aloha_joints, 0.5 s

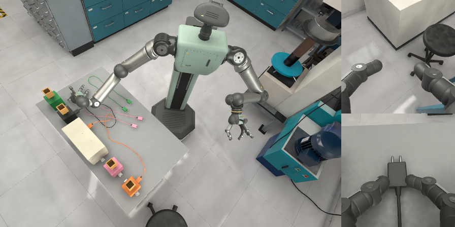R joints 9 49 -1 52 62 -92 137, 259 -838 17, -54 -58 -62, -76 65 6, 18, tips 0 -19 143, 23 91 138, 0 16 144, -23 97 134. L joints 36 51 -54 139 69 -97 94, 556 265 257, 81 12 -57, 15 -99 1, 39, tips 0 29 145, 23 -98 133, 0 -27 146, -23 -102 129. Torso joints 776. Base. Camera 951 -244 1220, -46 10 -88, -6 99 14
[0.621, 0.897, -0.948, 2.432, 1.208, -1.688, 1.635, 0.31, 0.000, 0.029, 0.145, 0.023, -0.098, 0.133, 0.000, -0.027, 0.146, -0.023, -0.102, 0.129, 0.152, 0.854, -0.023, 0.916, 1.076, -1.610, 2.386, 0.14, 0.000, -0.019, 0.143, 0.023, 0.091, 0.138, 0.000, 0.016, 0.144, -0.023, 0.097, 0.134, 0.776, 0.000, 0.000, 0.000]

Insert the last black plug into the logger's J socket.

[0.621, 0.896, -0.946, 2.432, 1.211, -1.689, 1.631, 0.31, 0.000, 0.030, 0.145, 0.023, -0.102, 0.129, 0.000, -0.028, 0.146, -0.023, -0.102, 0.129, -0.082, 1.054, -0.142, 1.306, 1.224, -1.834, 2.332, 0.02, 0.000, 0.012, 0.126, 0.023, 0.085, 0.142, 0.000, -0.028, 0.114, -0.023, 0.089, 0.139, 0.776, 0.000, 0.000, 0.000]
